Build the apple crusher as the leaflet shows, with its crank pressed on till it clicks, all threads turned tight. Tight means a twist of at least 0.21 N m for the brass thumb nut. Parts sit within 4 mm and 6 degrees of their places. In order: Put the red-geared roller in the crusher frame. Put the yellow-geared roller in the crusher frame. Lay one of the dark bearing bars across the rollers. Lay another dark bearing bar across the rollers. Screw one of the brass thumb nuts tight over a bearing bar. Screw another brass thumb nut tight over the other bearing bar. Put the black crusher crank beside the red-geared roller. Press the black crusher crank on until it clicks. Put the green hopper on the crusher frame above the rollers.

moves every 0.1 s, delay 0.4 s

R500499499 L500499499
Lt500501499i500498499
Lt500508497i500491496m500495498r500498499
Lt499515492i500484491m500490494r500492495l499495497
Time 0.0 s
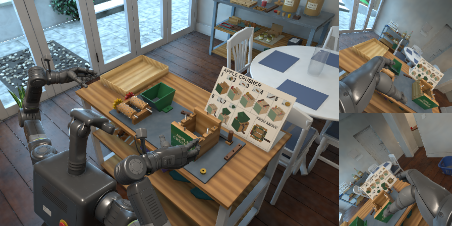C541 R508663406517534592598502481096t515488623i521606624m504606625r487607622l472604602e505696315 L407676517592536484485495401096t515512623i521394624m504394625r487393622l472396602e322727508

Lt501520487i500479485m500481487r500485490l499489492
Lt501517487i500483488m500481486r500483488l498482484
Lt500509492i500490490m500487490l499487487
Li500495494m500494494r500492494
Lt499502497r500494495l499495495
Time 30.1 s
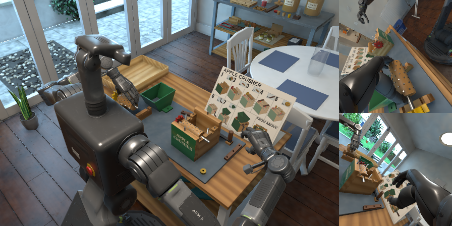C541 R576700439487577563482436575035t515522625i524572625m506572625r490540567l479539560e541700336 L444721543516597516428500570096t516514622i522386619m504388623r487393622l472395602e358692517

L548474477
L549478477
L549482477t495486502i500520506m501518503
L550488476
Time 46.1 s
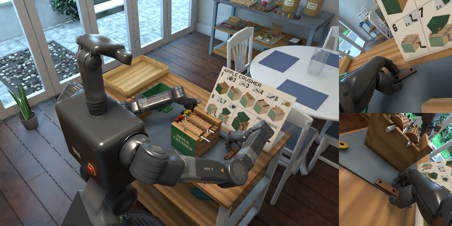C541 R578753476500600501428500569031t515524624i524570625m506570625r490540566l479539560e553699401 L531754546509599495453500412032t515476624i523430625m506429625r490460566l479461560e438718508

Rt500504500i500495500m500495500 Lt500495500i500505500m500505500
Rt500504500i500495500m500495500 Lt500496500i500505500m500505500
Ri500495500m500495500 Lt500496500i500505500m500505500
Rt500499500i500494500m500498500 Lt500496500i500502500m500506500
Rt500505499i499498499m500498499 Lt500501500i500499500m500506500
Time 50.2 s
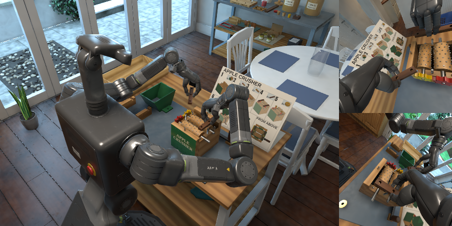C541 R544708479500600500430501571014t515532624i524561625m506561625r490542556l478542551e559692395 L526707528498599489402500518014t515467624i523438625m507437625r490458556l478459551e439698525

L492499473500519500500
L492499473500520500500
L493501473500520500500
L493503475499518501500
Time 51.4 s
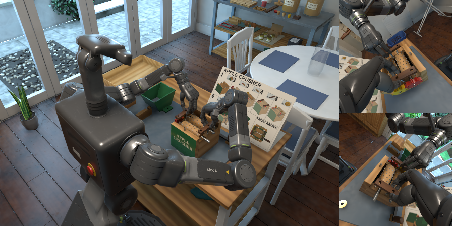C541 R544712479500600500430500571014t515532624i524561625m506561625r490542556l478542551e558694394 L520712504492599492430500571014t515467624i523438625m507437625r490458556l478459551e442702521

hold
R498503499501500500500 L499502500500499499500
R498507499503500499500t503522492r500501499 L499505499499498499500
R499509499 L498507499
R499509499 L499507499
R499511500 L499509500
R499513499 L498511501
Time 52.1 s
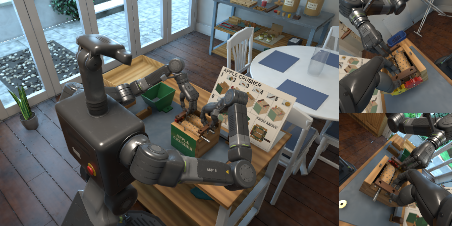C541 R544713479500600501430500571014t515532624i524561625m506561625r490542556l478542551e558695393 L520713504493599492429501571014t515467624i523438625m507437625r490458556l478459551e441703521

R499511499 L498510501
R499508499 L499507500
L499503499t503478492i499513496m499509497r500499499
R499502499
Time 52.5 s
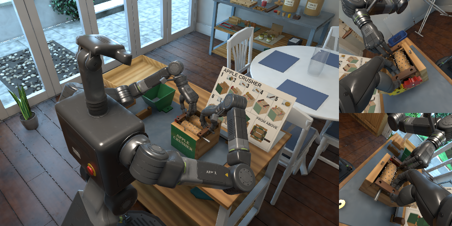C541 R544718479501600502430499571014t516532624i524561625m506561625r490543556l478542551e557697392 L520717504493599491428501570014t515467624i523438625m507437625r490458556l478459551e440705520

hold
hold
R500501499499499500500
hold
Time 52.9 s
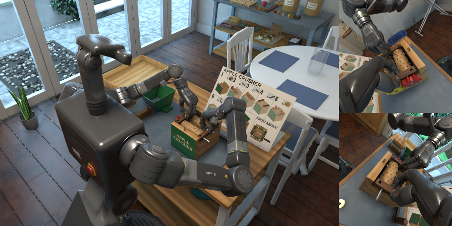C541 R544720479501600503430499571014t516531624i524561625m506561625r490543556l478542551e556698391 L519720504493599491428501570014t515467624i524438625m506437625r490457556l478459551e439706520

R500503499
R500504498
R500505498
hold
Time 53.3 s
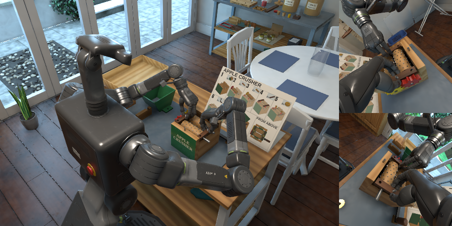C541 R544720479501600502429499571014t516531624i524561625m506561625r490543556l478542551e556698391 L519720504493599491428501570014t515467624i525438625m506437626r490457556l478459551e439706520

hold
hold
R500503499t501512496i499495498m500495498 Lt502489497i498506498m500505498
R500502499t499500500i500499500m500499500 Lt500499500i500501500m500501500
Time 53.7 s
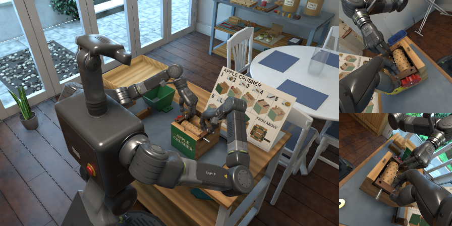C541 R544720479501600503429498571014t516531624i524561625m506561625r490543556l478542551e556698391 L519720504493599491428501570014t515467624i525438625m506437626r490457556l478459551e439706520

R500500499t500499500i500501500m500501500 Lt500501500i500499500m500499500
R500497498t500499500i500502500m500502500 L499497500t500501500i501498500m500498500
R500491498t500499500i500503500m500503500 L499492500t500501500i500498500m500497500
R502484497499500500500t500498500i500503500m500502500 L498485501t500502500i500497500m500497500
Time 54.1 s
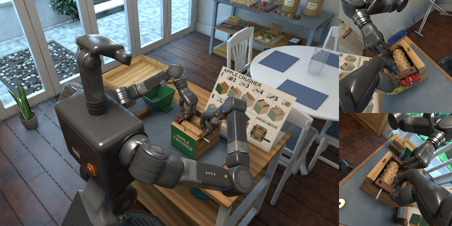C541 R544721479500600503429498571015t516531624i524561625m507561625r490543556l478542551e556698391 L519720504493599491428501570015t515468624i524438626m507437626r490457556l478459551e439706520

R507480491t500494500i500507500m500507500r500499504l500499503 L492481506t500507500i499494500m500494500r500501504l500500502
R513482485i500506500r500499503 L485481512m500496500l500501503
R514485484r500498507l501498506 L483484515r500502507l501502506
R510489488r500499504l501499503 L486488512l500501503
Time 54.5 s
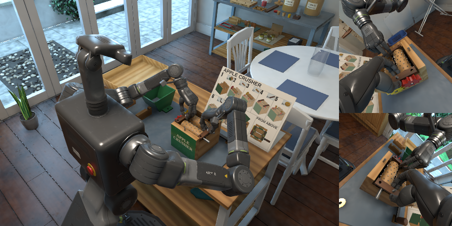C541 R545719479501600502429499571020t515529624i524564625m507564625r490543556l478542551e557697392 L520718505493599491428501570020t515470625i525435626m507434626r490457556l478459551e440705520

R506494494l500500502 L491493507r500500504
R502497498r500500502l500500502 L496496503r500500502l500500502
Rr500500502 Lr500500502
Rr500500502
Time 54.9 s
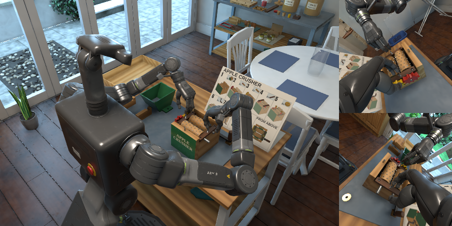C541 R549712474501600501429499571032t515523624i524570625m507570625r490541561l478540555e559693388 L515711509493599491428501570031t515476625i524430626m507430626r490459562l478460555e437702524

Rr500500502l500500502 Lr500500502l501500502
hold
Rl501500501
hold
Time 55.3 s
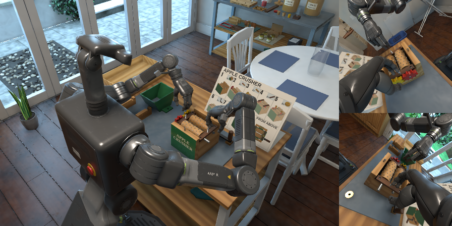C541 R551711473500600501429499571032t515523624i524570625m507570625r490541564l478539558e559693388 L513710511493599491428501570032t515477625i524430626m507430626r490459565l478460558e436702524

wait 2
L499499499
Lt500504501i499495501m499504497
Lt500515502i497483502m498517486
Lt500526500i494472500m499524469
Lt500530498i493472497m501521460
Lt501522497i494482496m501509469
Lm501502481
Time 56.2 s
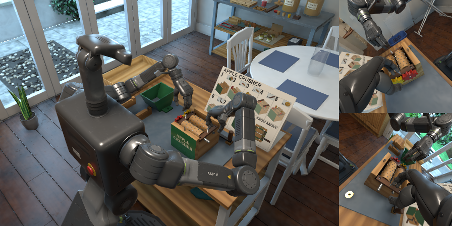C541 R551711473501600501429500571032t515523624i524570625m507570625r490541566l479539559e559693388 L513710511493599491428501570037t514482626i523423627m505436621r490459566l479460559e437702524

Lm500500491
Lm500500495
hold
Rt500496501i500505502m499496498
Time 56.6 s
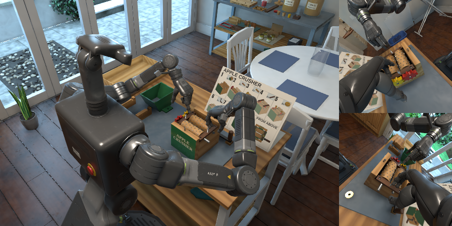C541 R551711473501600501429500571032t515523624i524570625m507570625r490541566l479539559e559693388 L513710511493599491428501570070t515511623i516395624m506456579r490459566l479460559e437702524

Rt499486502i497517502m498483487
Rt500474500i496528500m499475469
Rt500471498i495528497m500478460
Rt501478497i494518496m501491469
Rt500488498m501498481
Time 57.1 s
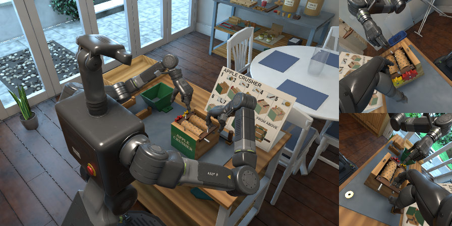C541 R551711473501600501429500571035t515521625i524574627m506568624r490541566l479539559e559693388 L513710511493599491428501570072t516512623i515395624m506456574r490459566l479460559e437702524

Rm501500491
Ri499501500m500500495
hold
hold
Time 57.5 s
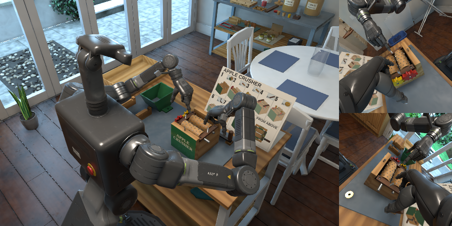C541 R551711473501600501429500571069t515490624i517604624m506543581r490541566l479539559e559693388 L513710511493599491428501570072t516512623i515395624m506456574r490459566l479460559e437702524

R498499497500502500500t500505501i500499500 L495498506500497500500t499495501i500501500
R496499493500504500500t500511502i500494502 L489497514500493500500t500489501i500506501
R494499489500506500500t500516501i500489501 L482495524501488500500t500484501i500511501
R492499486500509500500t500513500i500484501 L476493532501485500500t500487500i500515501
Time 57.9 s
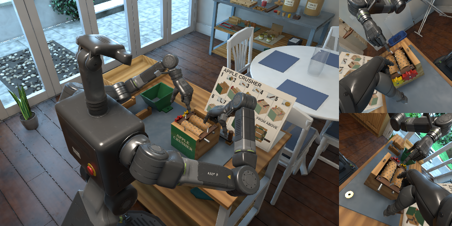C541 R551711473501600501429500571072t515488623i515606624m506543574r490541566l479539559e559693388 L513710511493599491428501570072t516512623i515395624m506456574r490459566l479460559e437702524

R491499482500512500500t500510500 L472492538501482500500t500488500i500514500
R490499479500513500500t500511500i500489500 L470492541502480500500t500487500i500513500
R490499478500514500500t500514500i500488500 L470493541502480500500t500486500i500513500
R490499478500515500500t500512500i500488500 L470494541502480501500t500498500i500505500
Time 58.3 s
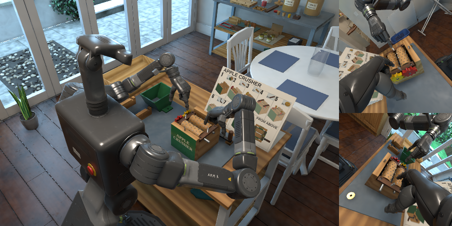C541 R549712470500600501434499575054t515501625i515596626m506543574r490541566l479539559e559694382 L509709518494599491421501561054t516499624i515404625m506456574r490459566l479460559e429702527

R491501479500515500500t500499500i500499500 L471495541502480501500t500495500i500506500m500500499r500500499
R491504481500514500500t500505499i500494499m500500499r500500499 L471496542502480500500t500501500i500502500m501500500r500501500
R492509484500514500500t500499500i500498500m501500500r500500501 L470498542502480500500t500497500i500505500m500500501
R494513487500514501500t500503500i500495500 L470500540502480500500t500496500m500500501
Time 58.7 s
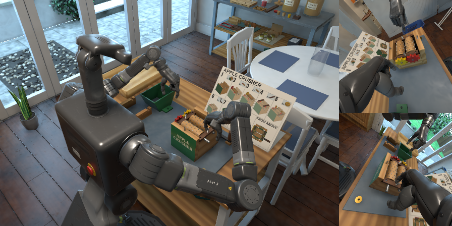C541 R545711462501600501449500586031t515516625i515580625m506543574r490541566l479539559e558695370 L497707534496600491407500537030t515484624i515421625m506456574r490459566l479460559e415700531

R495518489499515501500t500504500i500496500r500499500 L471504539502480501500t500493499i500507499m500500499r500500499
R496520491499515500500t501514498i501487498m500500497r500500497l500500498 L473508538502480501500t500499500i500501500m500500499l500501500
R496521492500514500500t500502500i500498500m499500500r500499500l500499500 L475515536502480500500t500496500i500504500
R497521492500514500500t500497500i500503500r500500501 L476521534502480500500t500501501i500498501m500500501
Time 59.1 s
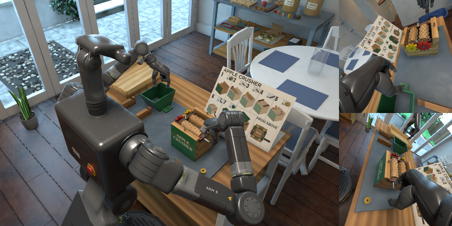C541 R542714455501600501468499595026t515518624i515575625m506543574r490541566l479539559e556695360 L486706552498600493400499510027t515483624i515425625m506456575r490460566l479460559e403698532

R496521492500514500500i499506501 L477527531502480500500
R496522492500515500500l500500501 L478531530502480500500r500500501
R497522492500515500500 L479535529502480500500t500501500
R497522491500514500500 L479535529502480501500
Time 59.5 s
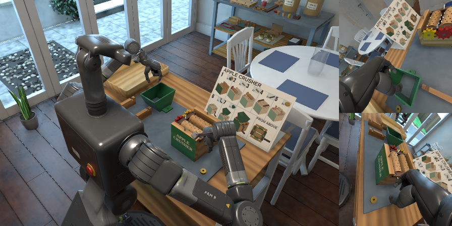C541 R541722451500600500488500599015t515525624i516568625m506543573r490540565l479539558e553697353 L475710567500600495402499481020t515478624i515429625m506456574r490460566l479461559e394699531

R497521492500514500500 L480534529502480501500
R497521492500513500500 L480534528502480500500
R497523494500510500500 L482536525502482500500
R498524496500506500500 L485535521502486501500
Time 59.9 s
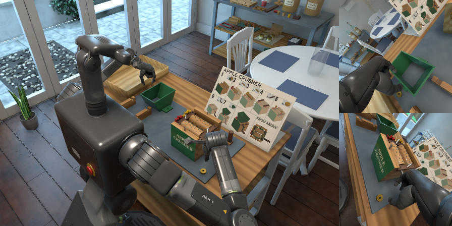C541 R539731448500600500509500600022t515521624i515573625m506543574r490540566l478539560e549700348 L467724580501600497411499455022t515479625i515427626m506456574r490460566l479461559e387702527

R500520498 L492529512501492501500
R501514500 L498522504501497500500
R501507500 L501512500
hold
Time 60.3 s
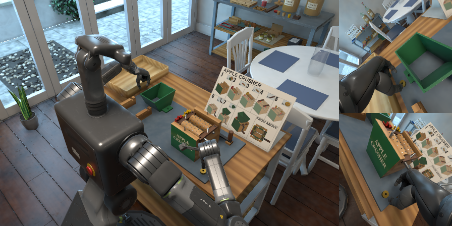C541 R538741446500600500525500597022t515521624i515573625m506543574r490540566l478539560e544704345 L459738591501600499426500433023t515480625i515427626m506456574r490460566l479461559e386706524

hold
hold
hold
hold
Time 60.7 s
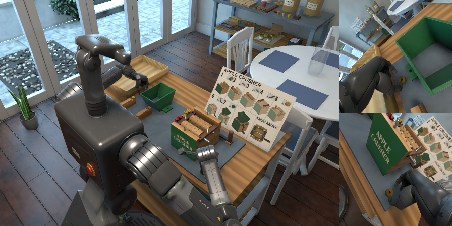C541 R538746446500600500526500597022t515521624i515573625m506543574r490540566l478539560e543705344 L458746594501600500429500429023t515480625i515427626m506456574r490460566l479461559e386708522

hold
R502500499 L501499499
L502499499
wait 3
R500507500500501500500 L500506499
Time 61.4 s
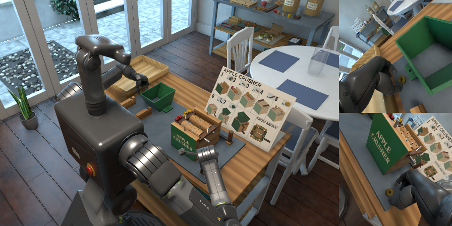C541 R538746445500600500526500597022t515521624i515573625m506543574r490540566l478539560e543705344 L458746593501600500429500430023t515480625i515427626m506456574r490460566l479461559e386709522

R500514501 L500514499
R500518501 L500518498500500501500
R500516500 L501515499
R501510499 L500509500
L500503500
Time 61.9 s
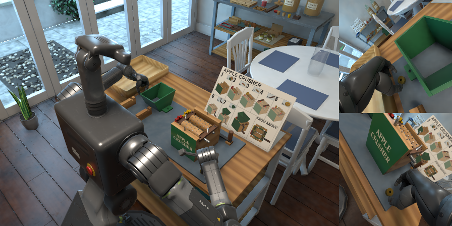C541 R538749446500600500527500596022t515521624i515573625m506543574r490540566l478539560e542706344 L458749593500600500429500430023t515480625i515427626m506456574r490460566l479461559e386709522

hold
hold
Rt500505500i500495500 Lt500493500i500506500
hold
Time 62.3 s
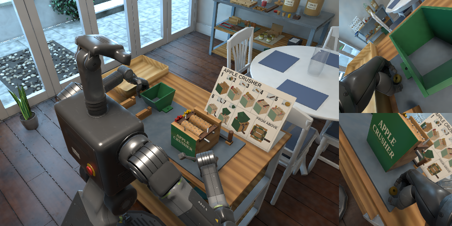C541 R538753446500600500527500596022t515521624i515573625m506543574r490540566l478539560e541708344 L458753593500600500429500430023t515480625i515427626m506456574r490460566l479461559e387711521

Rt500505500i500495500 Li500506500
Rt500504500i500495500 Lt500498499i500502499
Ri500495500 Lt500494498i500507498m500500499r500500499
R500500500t500503500 Lt501489497i501511497m500500497r500500497l501499498
Rt500502500i500497499 Lt501485496i502515496
Rt500508498i501492497m500500498r500500498l501501498 Lm500500497r500500497l501499497
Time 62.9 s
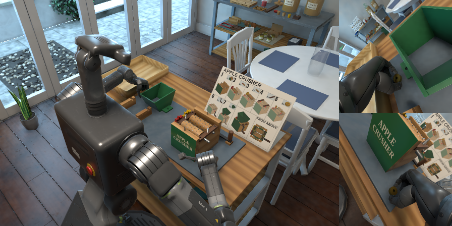C541 R539753446500600500527500596015t515526624i515568625m506543574r490540566l478539560e541708344 L458753593500600500429500430014t515473625i516433626m506456574r490460566l479461559e387711521

Rt501513497i502487496m500500497r500500497 Lm500500497r500500497
Rt501514496m500500497l501500497 Lm500500497r500500497l500500498
Ri502487496m500500497r500500497l501500497 Lm500500497r500500497l500500498
Rm500500497r500500497
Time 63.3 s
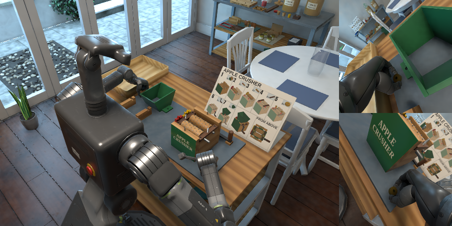C541 R538753446500600500527500596013t515527624i515566625m506543574r490540566l478539560e541708344 L458753593500600500429500430010t515472624i516436625m507456572r490460564l479460557e387711521

Rm500500497r500500497l500500498 Lm500500497r500499497l500499498
Rm500500497r500500497l500500498
Lm500500497r500499498l500499498
R500498499m500500497r500501497l500501498 L500498499
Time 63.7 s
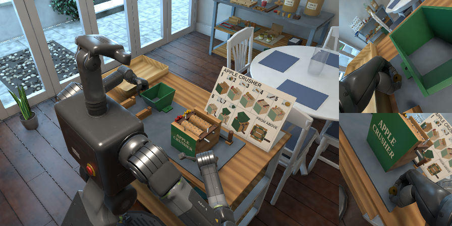C541 R538753446500600500527500596011t516528624i516565625m506544570r490540562l479539556e541708344 L458753593500600500429500430010t515472624i516436625m507456568r490460560l479460555e387711521

R500495499 L500490499m500499498r500499498l500499498
R500490499m500500497l500501498 L501481499
R500483500m500501498r500501498 L503466497
R501477500 L505456492m500500499r499498499
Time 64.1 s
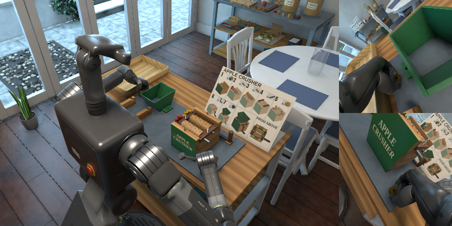C541 R538753446500600500527500596011t516528624i516565625m506544567r490540559l479540554e541708344 L458753593500600500429500430010t515472624i516436625m507456565r490459558l478459552e387711521

R501470503500496500500 L509449487
R501466506500493500500m500501499r499502499l500501499 L512448483
R502464509500490500500 L514448481
R502463510500488501500 L515449480
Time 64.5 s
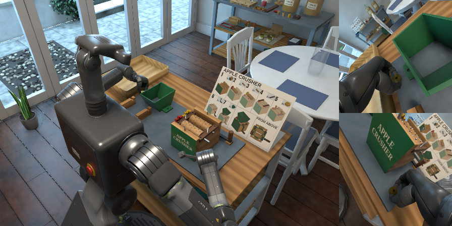C541 R538749446500600500527500596011t516528624i516565625m506544564r490541557l478541552e543706344 L459744592500600500429500429011t515472624i516436625m507455564r490458556l478458551e386708523

R502463511500487501500 L517452476
R502463511500488500500 L521458470
R502463511500488500500 L526468463
R502463510500488500500 L529478458
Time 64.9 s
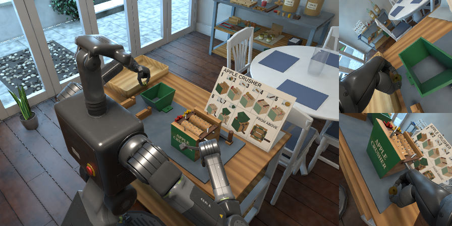C541 R539735449500600500516500599011t516528624i516565625m506545563r490543556l478542551e548702349 L463723586500600500429500429011t515471624i516436625m507455563r490457556l478458551e388703527

R502463511500487500500 L532488455
R502464512500487500500 L533494454
R503472518500487500500 L532498454
R504480525500488500500 L532499454
